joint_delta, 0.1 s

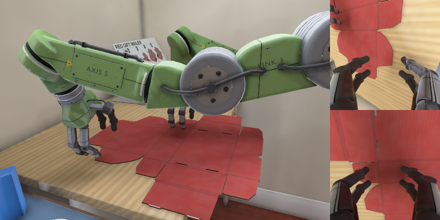R joints -14 -6 57 61 121 146 45, 503 -89 40, 0 0 -100, 0 100 0, 70, tips 18 -43 147, 18 43 147, -18 43 147, -18 -43 147. L joints 9 32 30 42 77 -135 -41, 634 180 75, 0 -44 -90, -1 90 -44, 70, tips 19 43 146, 18 -43 147, -18 -43 147, -18 42 147. Torso joints 649. Base. Camera 251 623 357, 38 -86 -35, -92 -39 -3

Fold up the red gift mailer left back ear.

R500497502502499501499499t500500500i500501500m500501500r500499500 L500496504502503497503501t500501500i500500500m500500500r500500500 B497500500
